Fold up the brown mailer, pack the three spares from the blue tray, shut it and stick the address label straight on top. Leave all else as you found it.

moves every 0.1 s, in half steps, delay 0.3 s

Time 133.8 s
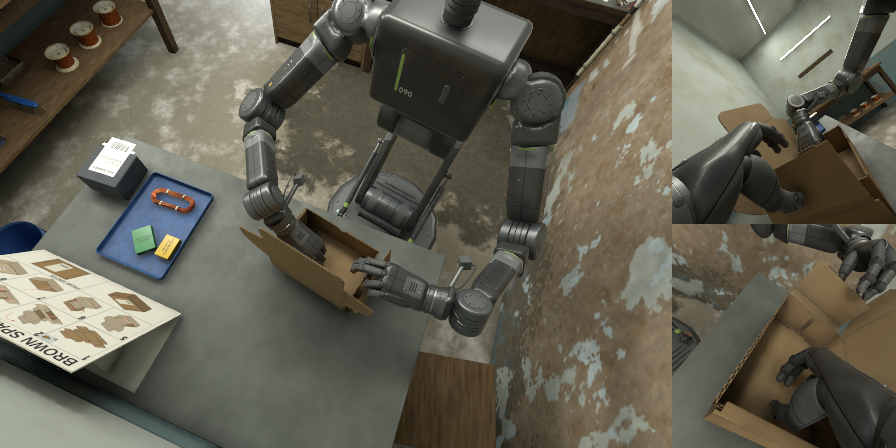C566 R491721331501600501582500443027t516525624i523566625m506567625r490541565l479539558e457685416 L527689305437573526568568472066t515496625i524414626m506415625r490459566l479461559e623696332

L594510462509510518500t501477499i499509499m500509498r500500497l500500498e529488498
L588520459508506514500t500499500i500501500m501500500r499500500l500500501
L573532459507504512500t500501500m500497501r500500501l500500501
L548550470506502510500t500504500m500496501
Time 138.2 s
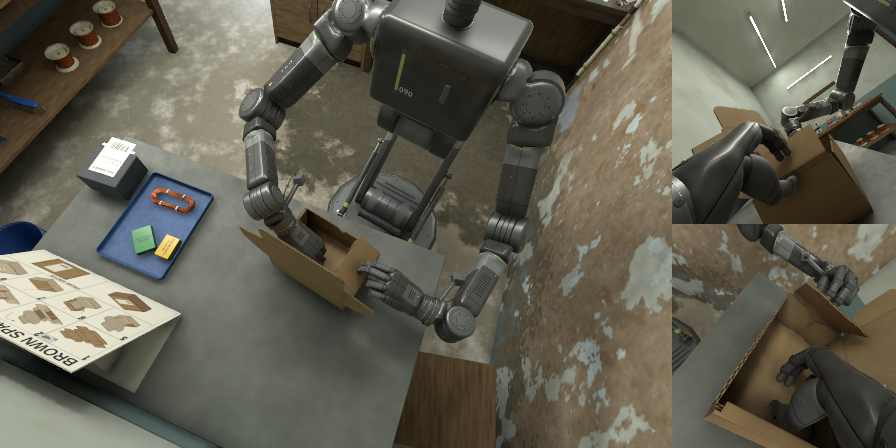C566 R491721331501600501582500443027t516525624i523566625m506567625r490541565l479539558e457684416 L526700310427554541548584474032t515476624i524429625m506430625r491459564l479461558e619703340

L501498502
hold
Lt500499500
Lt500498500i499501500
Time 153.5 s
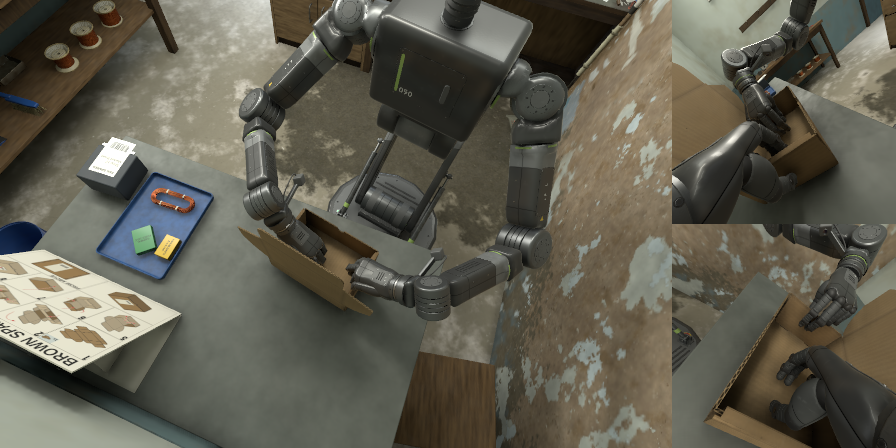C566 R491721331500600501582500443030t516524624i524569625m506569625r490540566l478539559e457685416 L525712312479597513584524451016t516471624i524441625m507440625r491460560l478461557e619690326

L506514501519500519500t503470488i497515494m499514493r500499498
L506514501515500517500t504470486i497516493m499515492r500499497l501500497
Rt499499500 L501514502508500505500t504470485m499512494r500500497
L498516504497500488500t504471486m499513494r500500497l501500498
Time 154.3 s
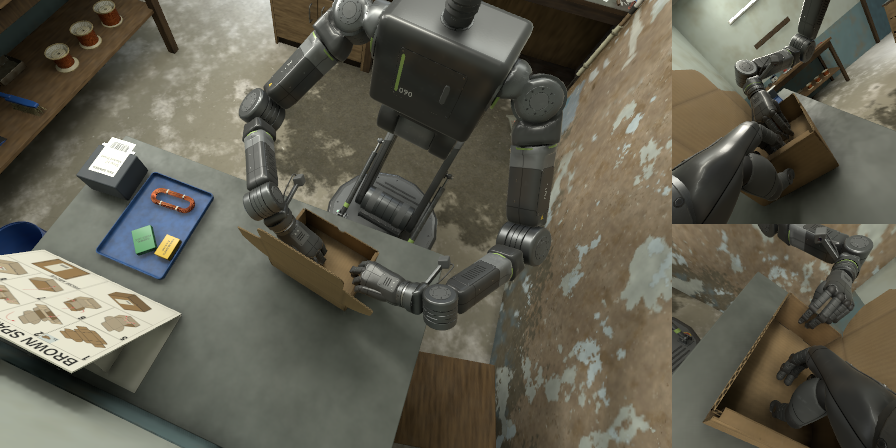C566 R491720331500600501582500443029t515525625i524569625m506569625r490540566l478539559e457684416 L525712312470594519581535453004t515463623i525445624m505444624r490458561l479461556e620692328

Rt500498500
hold
Lm500513493r500501499l500499499
hold
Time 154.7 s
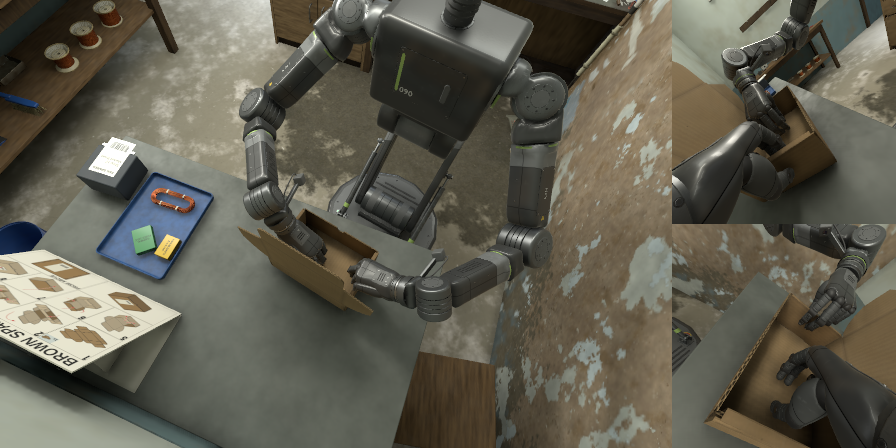C566 R491720331500600501582500443029t514525625i524569625m506569625r490540566l478539559e457684416 L525712312480597512584524451004t516463622i524445624m505444624r490456557l479460553e618689325

Rt501498500 L500536504t503477490i497512495m500511494l500499499
L500540507t502480492i497510496m500509496l500499499
L498542508t502483494i498509497m500508497
Lt501484494i499508497m500507497
L500542507t501485495i499507497m499506497
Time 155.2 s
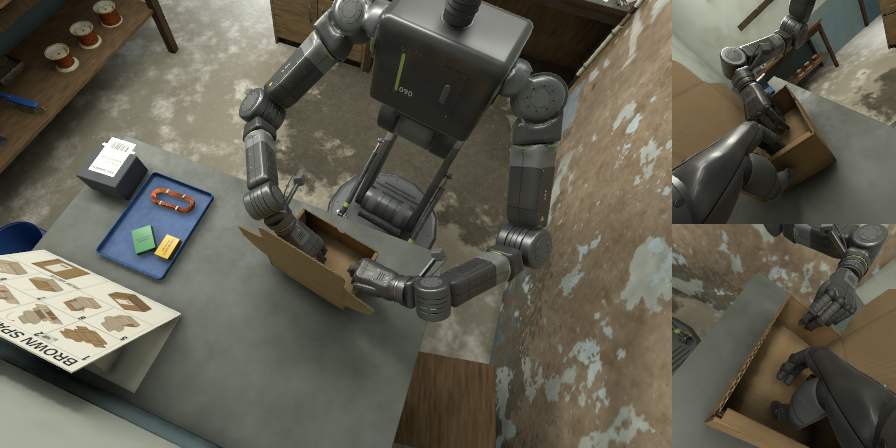C566 R491720331500600501582500443030t514524624i524569625m506569625r490540566l478539559e457685416 L525712312481597512584523450004t516463622i524445624m506444624r490456557l478459552e618689325

Rt501500500 Lt501486496i499506498m499505498
Lt501487496
Li499505498
Lm500504498
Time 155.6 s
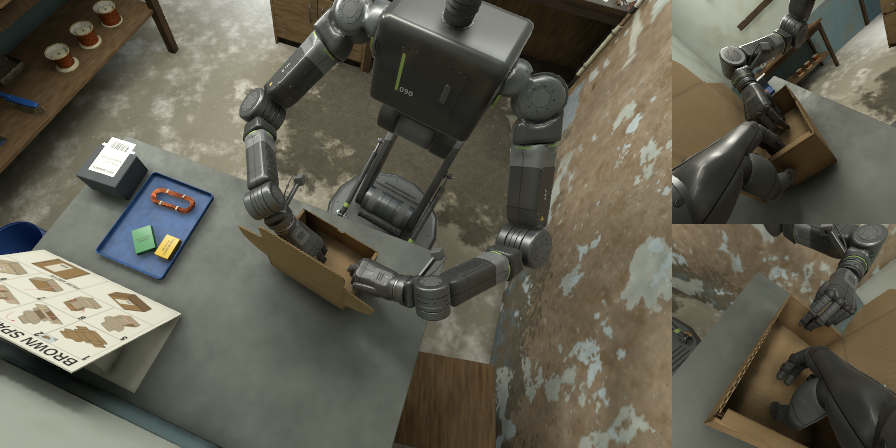C566 R491720331500600501582500443031t515523624i524569625m506569625r490540566l478539559e457685416 L525712312481597512584523450005t516464623i524445624m507445624r490456556l478458551e618689325

Rt501501500 Lt501487496
Lt500490498i499503499m500503499
L503538505t500497499i500501500m500501500r500500501
L505536504t500501500i500499500m500499500
L505538504i500499500m500498500
R499498498 L505536504t500499500i500500499m499500500
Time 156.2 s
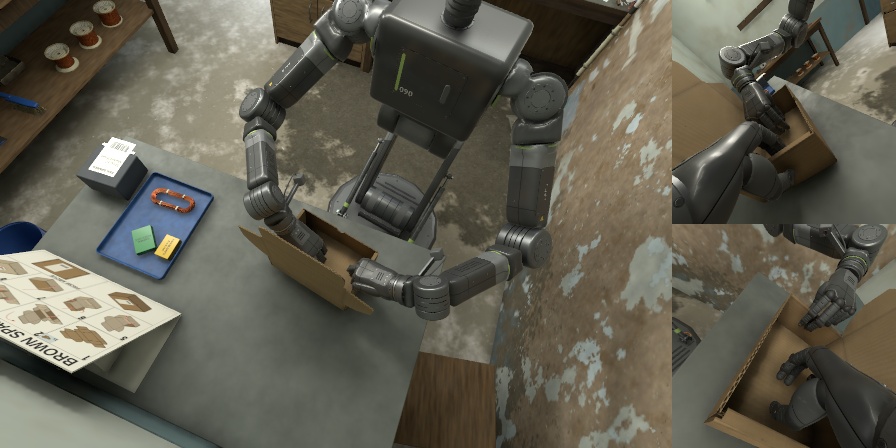C566 R491720331500600501582500443031t515524624i524569625m506569625r490540566l478539559e457685416 L524712312480597511584523450006t516466623i523445624m506445624r490456556l478458551e618689325

R497486499 L505522504506500491500t500499500i500499500m500499500
R497466499498500501500 L503502505505500490500t500503499i500496500m500497500
R497438499t499500500 L502472503500500486500t500510500i501487501m500489501r500503503l500501501
R500414500 L499442503497500483500i500488501m500489501r500503508l501502505
R501402502 L497420502492500484500t500505501r500502504l500501503
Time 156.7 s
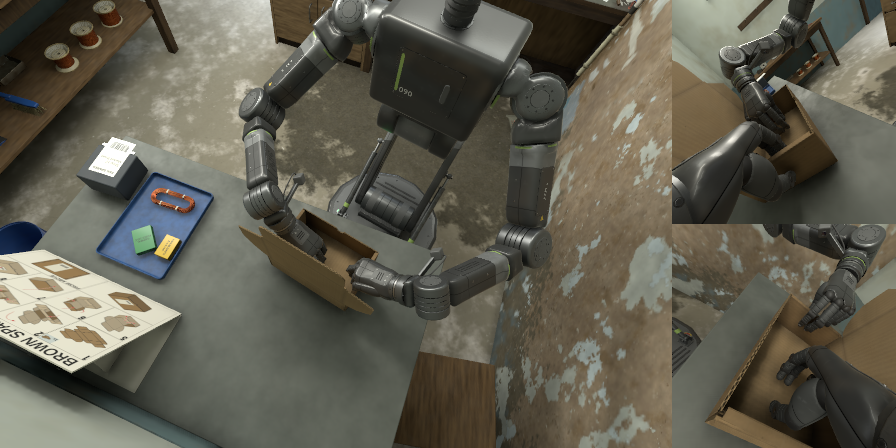C566 R490720331500600501582500443030t516524624i524569625m506569625r490540566l478539559e457684416 L524712312481598511584522451009t516467624i524444624m506443624r490456556l478458551e618689325

R499402506t500497500i500504500m500504500 L498422501493502485500m500496500r500502504l501501505
R485416514500502500500t500491500i500509500m500509500 L509434492t500505500i500493500m500493500r500501503l501501504
R468432525500506500500t500486500i500514500m500514500 L522446479504500502500t499511500i500488500m500488500r500501503
R442460543502516499500t500483500i500516500m500516500 L533464473512496519500t499516500i500484500m500484500l500501502
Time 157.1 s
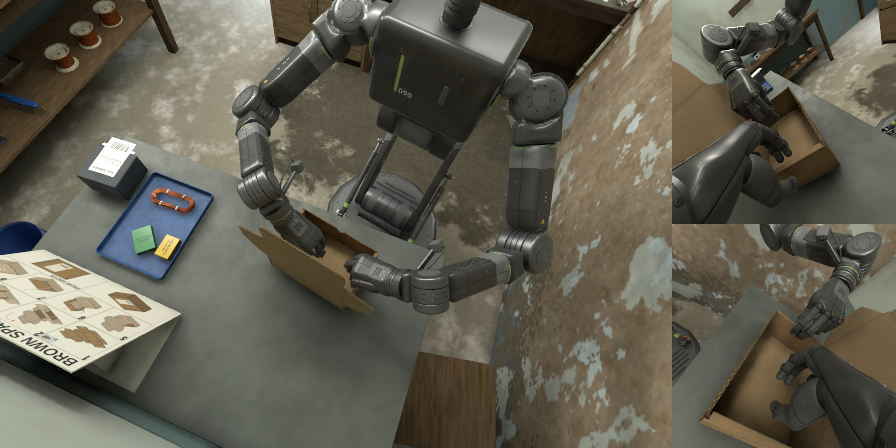C566 R490704331500600500582500443030t515524624i524569625m506569625r490540566l478539559e454679414 L525703311491599508586512450030t516476624i524432625m506432625r490459562l478460554e615684321

R421486559502524499500t500486500i500513500m500513500 L534478472518494533500t500518500i500483500m500483500r500500501
R410502568500526500500 L539488471523494540500t500515500i500486500m500486500l500500501
R407504570500526500500 L543490466524494542500r500500501
R407506570500526500500 L545492463524494542500
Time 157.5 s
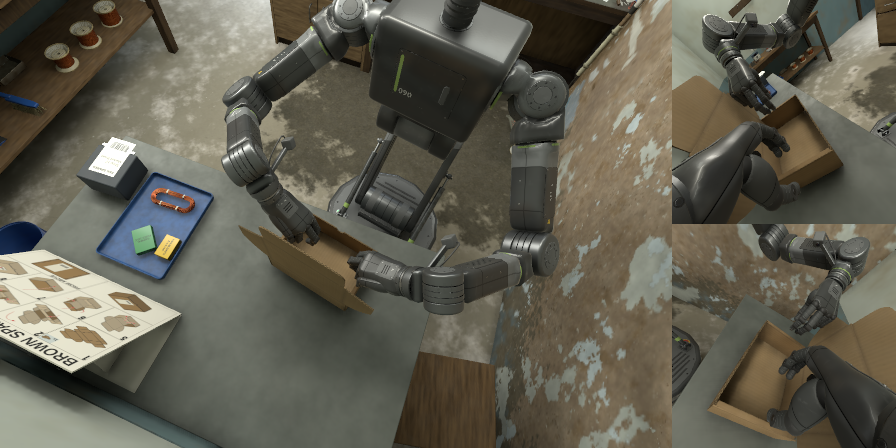C566 R483690335500600500579500439058t515511624i524583625m506584625r490540566l478539559e449673417 L528692308489599510586514451051t515486624i524420625m506420625r490460565l479461558e616679318

R405506566500526500500 L544494461522494538500
R403508560502526499500 L527496476513496525500
R399510553502532499500
R394514542500540500500 L501500502
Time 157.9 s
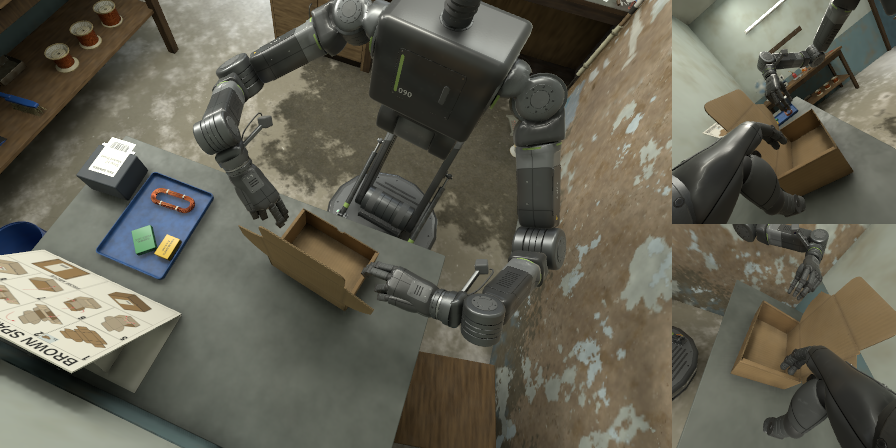C566 R464691349500600500566500425073t515502624i524591625m506591625r490540566l478539559e443672437 L536689301461589525579546459080t515501624i524406625m506406625r490460566l479461559e626686324

R390518531501548502500e495478553
R389520522501552502500
R390520516501552502500
R389520515500552500500
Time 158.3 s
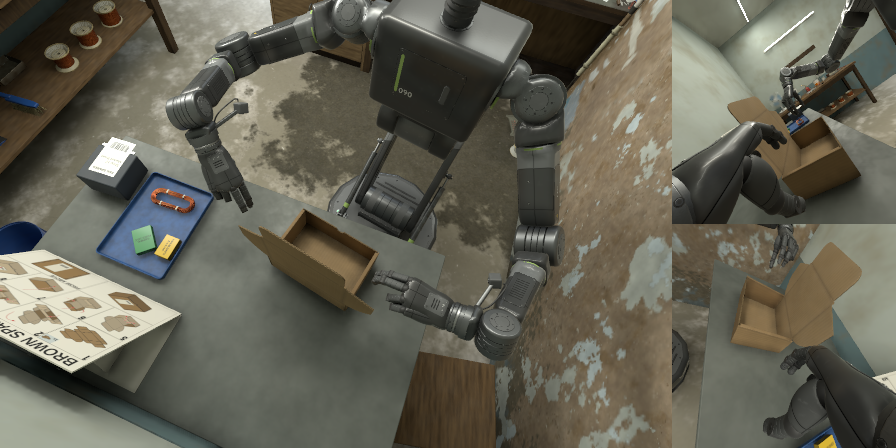C566 R443693360501600500547499412074t515502624i524591625m506591625r490540566l478539559e441668452 L538689298451582529574557464080t515501624i524406625m506406625r490460566l479461559e627688326

R390520516500550500500
R392520515499550503500
R396520515499550503500
R407516513499544503500
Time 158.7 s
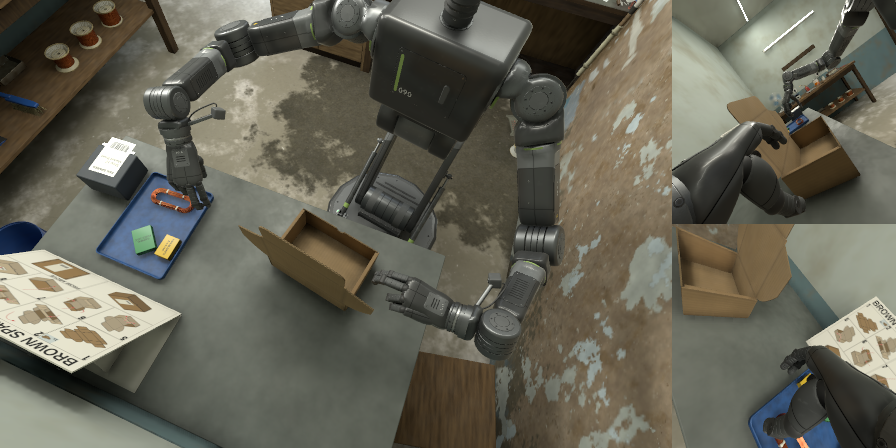C566 R420698364501600500512500401074t515502624i524591625m506591625r490540566l478539559e441666458 L539689298451582529574557464080t515501624i524406625m506406625r490460566l479461559e627688326

R424512510501536502500
R455506504501522502500
hold
R502496499
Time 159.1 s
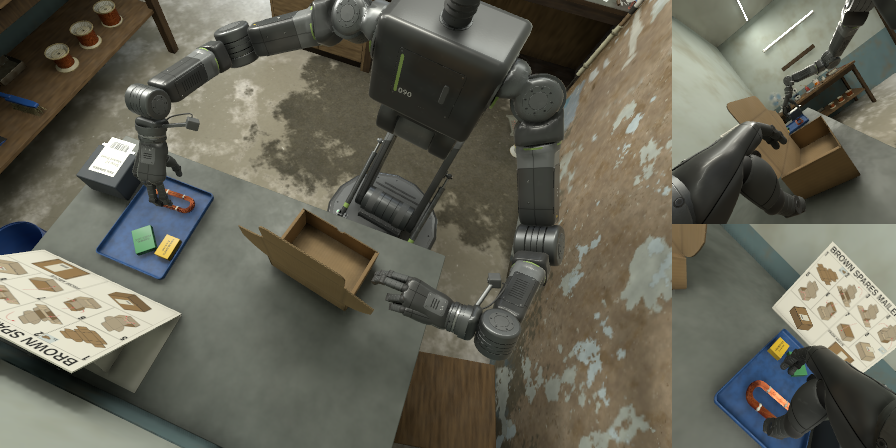C566 R398702367501600500478500403074t515502624i524591625m506591625r490540566l478539559e441666457 L538689298451582529574557464080t515501624i524406625m506406625r490460566l479461559e627688326

hold
hold
hold
hold
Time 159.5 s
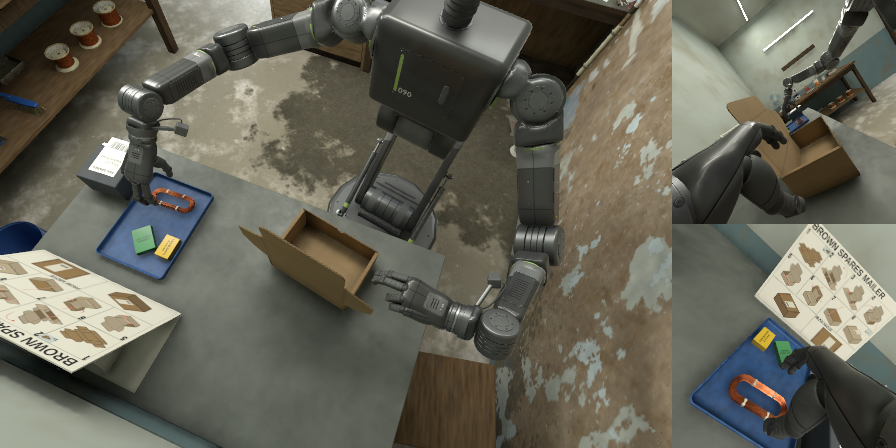C566 R392703368501600500468501405074t515502624i524591625m506591625r490540566l478539559e440666455 L538689298451582529574557464080t515501624i524406625m506406625r490460566l479461559e627688326

R503496498 L504498502
hold
R504496500
hold
R503498501 L503498501
hold
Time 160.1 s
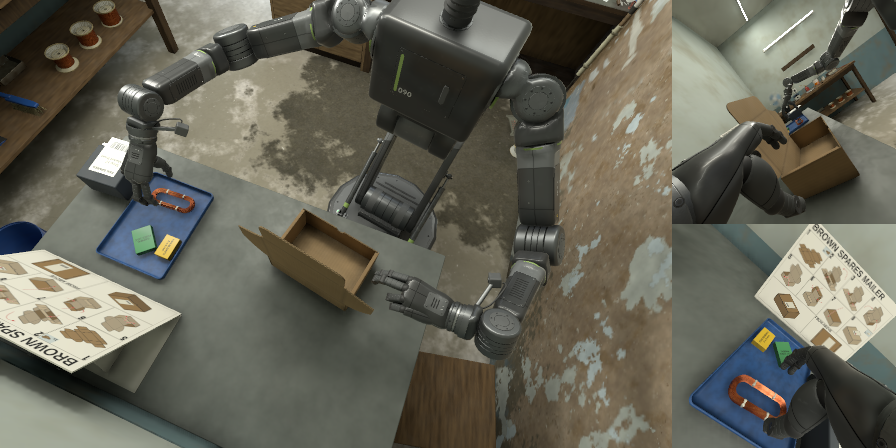C566 R392703368500600500468500405074t515502624i524591625m506591625r490540566l478539559e440666455 L539689299451582529574557464080t515501624i524406625m506406625r490460566l479461559e628688326

R503512501t500504500i500497500m500499500
R500540500t500508501i500495501m500496500r500500499l501500499
R500560500500498500500t500503500i500498500m500499500r500499500l501500500
R500564500t500499500i500501500m500499500
